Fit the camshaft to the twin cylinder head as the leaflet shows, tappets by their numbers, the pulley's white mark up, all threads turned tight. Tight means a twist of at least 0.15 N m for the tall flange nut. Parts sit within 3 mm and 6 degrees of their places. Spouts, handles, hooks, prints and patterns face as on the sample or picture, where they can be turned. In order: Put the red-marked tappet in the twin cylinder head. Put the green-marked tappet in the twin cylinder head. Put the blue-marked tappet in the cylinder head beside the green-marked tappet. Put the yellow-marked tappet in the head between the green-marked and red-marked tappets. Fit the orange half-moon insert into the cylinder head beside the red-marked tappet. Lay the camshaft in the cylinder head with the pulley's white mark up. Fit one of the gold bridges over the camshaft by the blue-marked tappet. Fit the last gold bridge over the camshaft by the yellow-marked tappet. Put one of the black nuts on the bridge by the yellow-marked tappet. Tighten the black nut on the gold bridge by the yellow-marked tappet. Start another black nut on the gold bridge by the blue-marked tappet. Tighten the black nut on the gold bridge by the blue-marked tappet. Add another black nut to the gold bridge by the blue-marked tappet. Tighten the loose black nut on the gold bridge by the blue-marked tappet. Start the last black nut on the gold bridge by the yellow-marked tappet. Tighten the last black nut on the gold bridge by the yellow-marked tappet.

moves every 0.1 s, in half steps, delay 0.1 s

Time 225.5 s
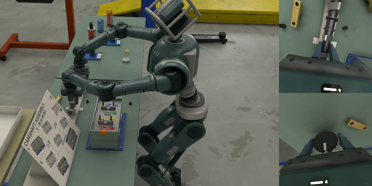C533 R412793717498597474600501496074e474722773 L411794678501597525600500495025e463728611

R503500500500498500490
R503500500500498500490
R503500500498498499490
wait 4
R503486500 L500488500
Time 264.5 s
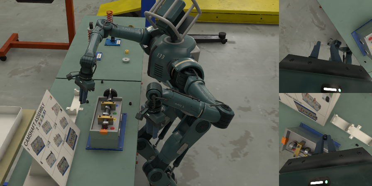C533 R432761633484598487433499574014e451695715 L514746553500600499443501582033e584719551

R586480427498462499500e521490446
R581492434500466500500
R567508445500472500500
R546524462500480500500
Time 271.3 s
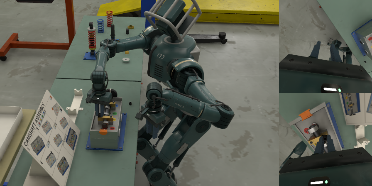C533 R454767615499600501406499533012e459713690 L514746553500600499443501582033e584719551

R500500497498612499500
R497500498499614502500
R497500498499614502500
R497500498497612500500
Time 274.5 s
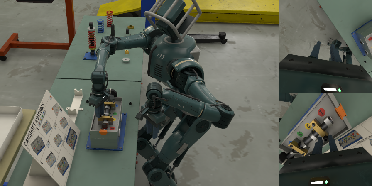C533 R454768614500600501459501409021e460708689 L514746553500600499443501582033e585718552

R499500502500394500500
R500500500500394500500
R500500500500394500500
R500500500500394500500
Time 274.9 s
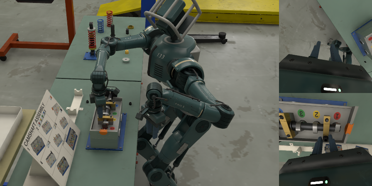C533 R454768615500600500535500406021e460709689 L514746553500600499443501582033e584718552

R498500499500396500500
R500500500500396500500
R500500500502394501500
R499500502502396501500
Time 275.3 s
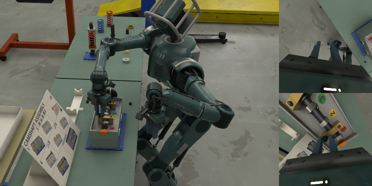C533 R454768615500600500590500457021e459710690 L514746553500600499443501582033e584718552

R500500500500394500500
R500500500501396498500
R500500500501396498500
R500500500500394500500
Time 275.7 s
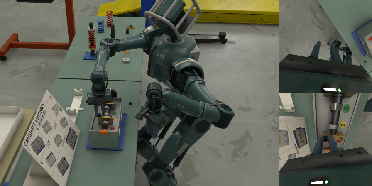C533 R454767615500600501595500533021e459711689 L514746553500600499443501582033e584718552

R500500500500394500500
R500500500500396500500
R500500500500394500500
R500500500500394500500
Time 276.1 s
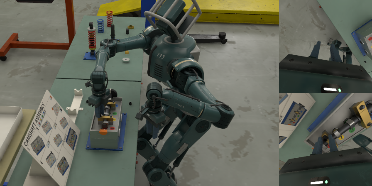C533 R454767615500600500544500590021e459712690 L514746553500600499443501582033e584718552

R500500500500398500500
R500500500502412501500
R500500500502430501500
R500500500500454500500
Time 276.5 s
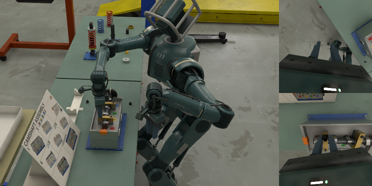C533 R454767615499600500476499597021e459713690 L514746553500600499443501582033e584718552

R500500500501474498500
hold
R500500500500498500500
hold
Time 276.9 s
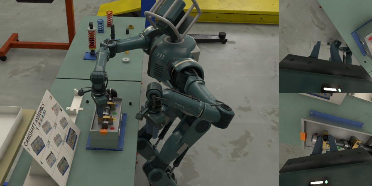C533 R454767615500600501460499592021e459713689 L514746553500600499443501582033e584718552

R500500500500500500479
hold
hold
hold
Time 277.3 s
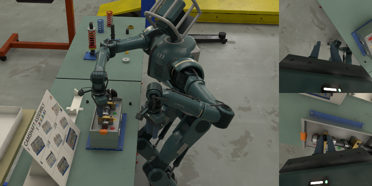C533 R454767614500600501460499591012e459713689 L514746553500600499443501582033e584718552

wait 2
R500500500500544500500
R500500500500586500500
R499500502499602502500
R499500502499604502500
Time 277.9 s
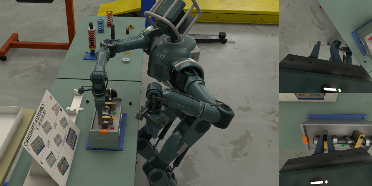C533 R454767614500600501489499599012e459713689 L514746553500600499443501582033e584718552

R499500502499604502500
R499500502499606502500
R499500502499604502500
R500500503499602502500
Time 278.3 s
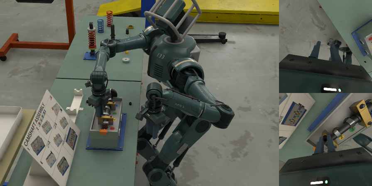C533 R454767614500600501562499579012e459712689 L514746553500600499443501582033e585718551

R500500503499604502500
R500500503500604500500
R500500503500604500500
R500500503500604500500
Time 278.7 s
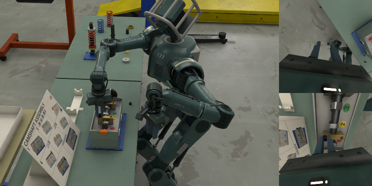C533 R454768614500600500599500514012e459711689 L514746553500600499443501582033e584718551

R500500503500606500500
R502500504500604500500
R502500504500602500500
R503500502500604500500
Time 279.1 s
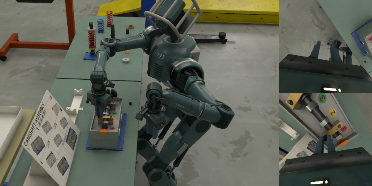C533 R454768614500600500581500442012e460711689 L514746553500600499443501582033e584718552

R503500502500602500500
R503500502500604500500
R503500502500604500500
R503500502500604500500
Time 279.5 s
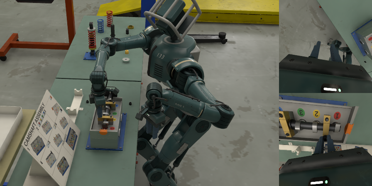C533 R454768614500600500518500402012e460710689 L514746553500600499443501582033e584718552

R504500501500604500500
R503500500500604500500
R503500500500602500500
R503500500500602500500
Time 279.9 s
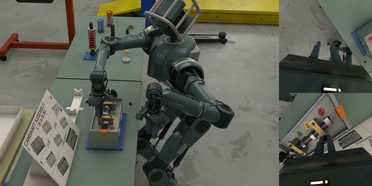C533 R454768615500600500445500417012e460708689 L514746553500600499443501582033e584718552

R503500500500588500500
R503500500500570500500
R503500500500546500500
R501500498500526500510
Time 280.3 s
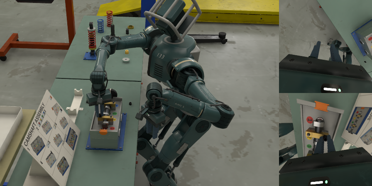C533 R454768615500600500406500467012e460707689 L514746553500600499443501582033e584718552

R501500498500510500509
hold
hold
R500500500500492500500
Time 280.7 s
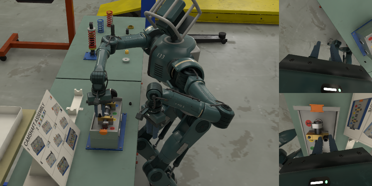C533 R454768614500600500402500478021e460707689 L514746553500600499443501582033e585718552

R500500500500454500500
R500500500500414500500
R499500502502394501500
R499500502502390501500
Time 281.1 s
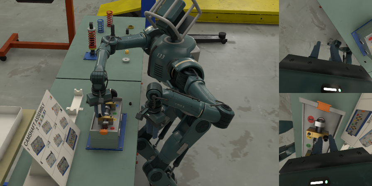C533 R454768614500600500415500448021e460708689 L514746553500600499443501582033e584718552

R500500500500388500500
R500500500500388500500
R500500500500388500500
R500500500500388500500
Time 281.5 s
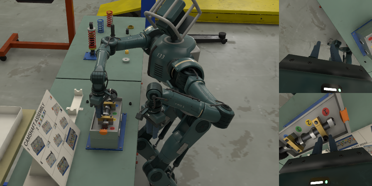C533 R454768615500600501479500402021e460709689 L514746553500600499443501582033e584718552

R500500500500388500500
R500500500500388500500
R500500500500390500500
R500500500500390500500
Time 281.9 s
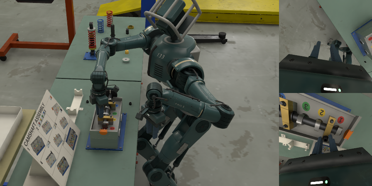C533 R454768615500600500558500419021e459710689 L514746553500600499443501582033e584718552

R500500500502388501500
R500500500502388501500
R500500500501390498500
R500502500501390498500
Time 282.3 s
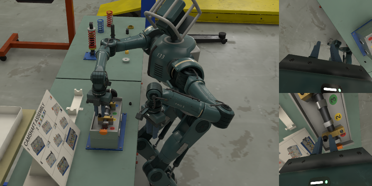C533 R454768614499600501599501487021e459711689 L514746553500600499443501582033e584718552

R500502500500388500500
R500500500500388500500
R500498500500390500500
R500500500500388500500
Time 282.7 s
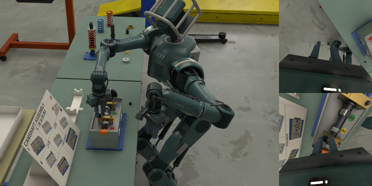C533 R454768615500600501577500564021e459712689 L514746553500600499443501582033e584718552

R500500500500390500500
R499500502501390498500
R500500500503388500500
R500500500500390500500
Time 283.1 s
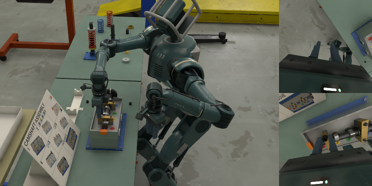C533 R454768615500600500506500600021e459713690 L514746553500600499443501582033e584718552

R500500500500408500500
R500500500500428500500
R500500500500454500500
R500500500500476500500
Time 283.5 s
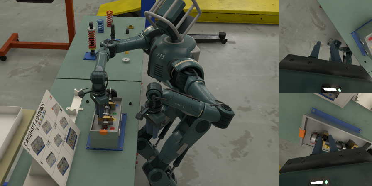C533 R454768615500600500441499581021e459713689 L514746553500600499443501582033e584718552

R500500500500490500500
hold
hold
R500500500500500500479
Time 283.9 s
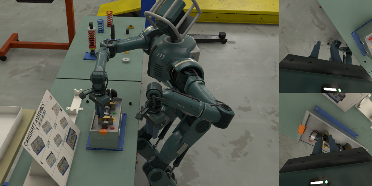C533 R454768615500600500432500574021e459713690 L514746553500600499443501582033e584718552

hold
hold
hold
hold
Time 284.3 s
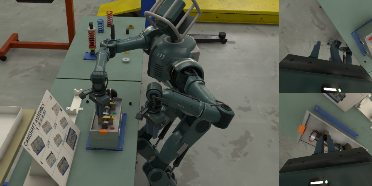C533 R454768615500600500432500574012e459713690 L514746553500600499443501582033e584718552

hold
R500500500500546500500
R500500500500592500500
R500500500500610500500
R499500502500612500500
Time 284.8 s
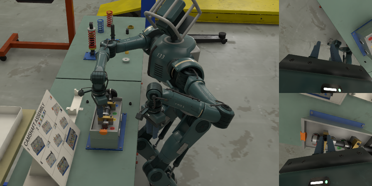C533 R454768614500600501469499595012e459713689 L514746553500600499443501582033e584718552

R499500502500612500500
R499500502500612500500
R499500502499610502500
R499500502499612502500
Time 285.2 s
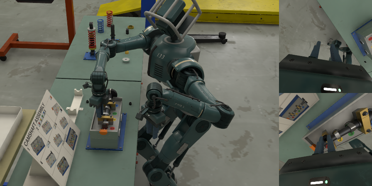C533 R454768614500600501548499588012e459713689 L514746553500600499443501582033e585718551

R500500503500614500500
R500500503500610500500
R500500503499610502500
R500500503500612500500
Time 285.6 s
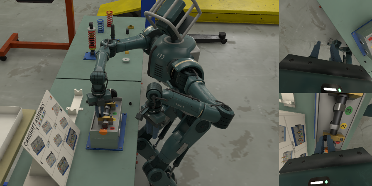C533 R454768614500600500597500524012e459712689 L514746553500600499443501582033e584718551

R500500503500610500500
R502500504500610500500
R502500504500610500500
R502500504500612500500
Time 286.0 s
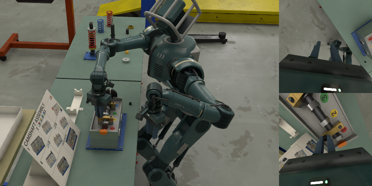C533 R454768614500600500584500445012e460711689 L514746553500600499443501582033e584718552

R503500502500610500500
R503500502500612500500
R503500502500612500500
R503500502499612502500
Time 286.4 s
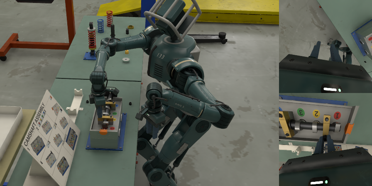C533 R453768614500600501516501401012e460710689 L514746553500600499443501582033e584718552

R504500501499610502500
R504500501500610500500
R503500500500612500500
R503500500499606502500
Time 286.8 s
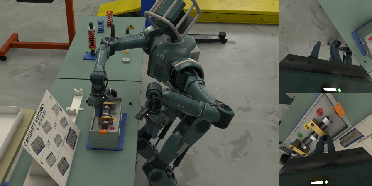C533 R454768615500600501439501421012e460709689 L514746553500600499443501582033e584718552

R503500500499594502500
R503500500500572500500
R503500500499546502500
R501500498499524502510
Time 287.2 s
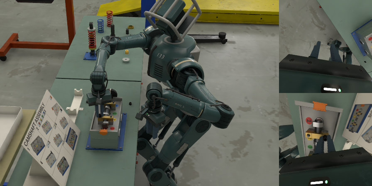C533 R454768615500600501404500471012e460708689 L514746553500600499443501582033e584718552

R501500498500510500509
hold
hold
R500500500499490502500
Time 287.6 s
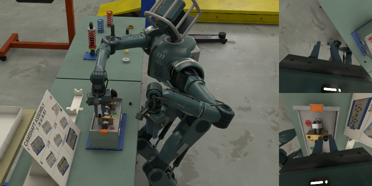C533 R454768615500600501402500479021e460707689 L514746553500600499443501582033e585718552

R500500500500454500500
R500500500500414500500
R500500500500392500500
R500500500500388500500
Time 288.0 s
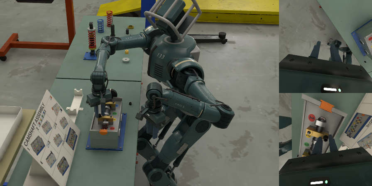C533 R454768615500600500420500440021e460708689 L514746553500600499443501582033e584718552

R500500500500388500500
R499500502500388500500
R499500502502388501500
R500500500502388501500
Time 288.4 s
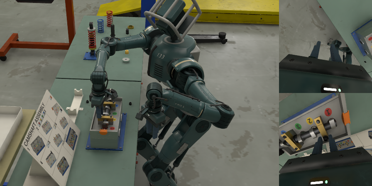C533 R454768615500600500490500401021e459709690 L514746553500600499443501582033e584718552

R501500498500388500500
R500500500501390498500
R499500502500390500500
R500500500500390500500
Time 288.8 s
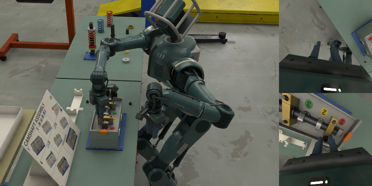C533 R454768615500600501566501425021e459711689 L514746553500600499443501582033e584718552

R500500500500388500500
R500500500500386500500
R500500500500388500500
R500502500502388501500
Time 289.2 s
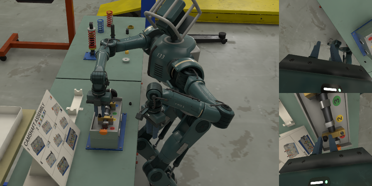C533 R454768615500600500600500498021e459712690 L514746553500600499443501582033e584718552

R500500500502390501500
R500500500500390500500
R500500500501390498500
R500500500501390498500
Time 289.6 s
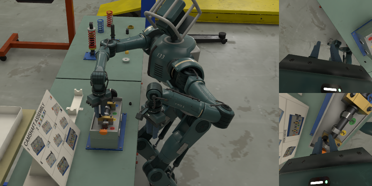C533 R454768615499600500570500572021e459712690 L514746553500600499443501582033e584718552

R501500498500388500500
R500500500500388500500
R499500502500390500500
R500500500500392500500
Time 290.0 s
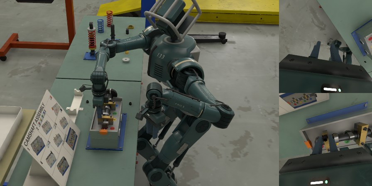C533 R454768615500600500495500600021e459713690 L514746553500600499443501582033e584718552

R500500500500406500500
R500500500502426501500
R500500500502454501500
R500500500500476500500
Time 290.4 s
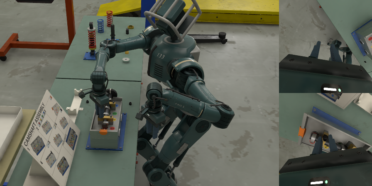C533 R454768615499600500437499578021e459713690 L514746553500600499443501582033e584718552

R500500500500490500500
hold
hold
R500500500500500500479
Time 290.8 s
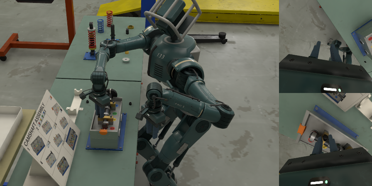C533 R454768615499600500432499573021e459714690 L514746553500600499443501582033e584718552

hold
hold
hold
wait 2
R500500500500546500500
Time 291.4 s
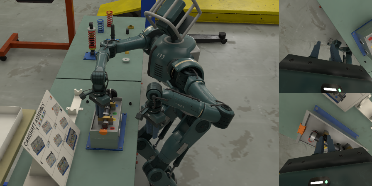C533 R454768615499600500432499573012e459714690 L514746553500600499443501582033e584718552

R500500500500592500500
R500500500500610500500
R500500500500496500500
hold
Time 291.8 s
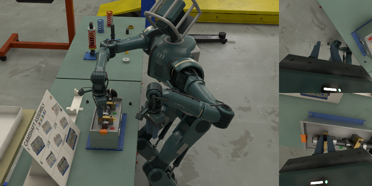C533 R454768614499600501477499597012e459713689 L514746553500600499443501582033e584718552

hold
hold
hold
R500500500500502500500
R500500500500508500500
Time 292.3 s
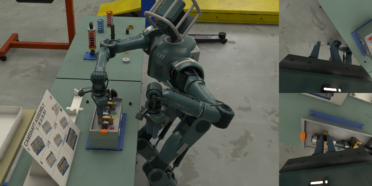C533 R454768614499600500458499591012e459713689 L514746553500600499443501582033e584718552

R500500500500512500500
R500500500500516500500
hold
hold
